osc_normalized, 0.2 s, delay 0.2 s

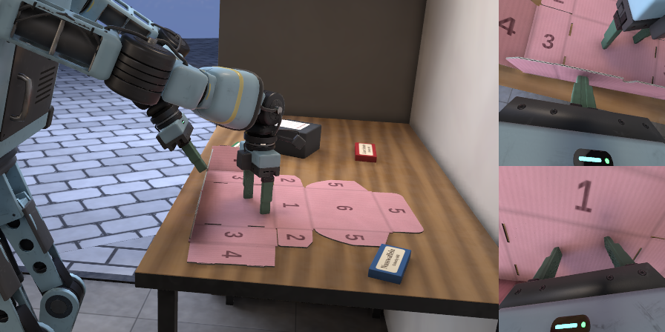R 536 -7 15, -1 0 -100, 42 -91 0, 80. L 406 76 58, 57 0 -82, 1 -100 0, 0. Base. Camera 530 -1164 480, -1 95 -32, 100 3 5

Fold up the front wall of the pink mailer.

[0.000, 0.000, 0.000, 0.000, 0.000, 0.000, -0.46, 0.121, 0.002, -0.057, 0.000, 0.000, 0.000, 1.00, 0.000, 0.000, 0.000]
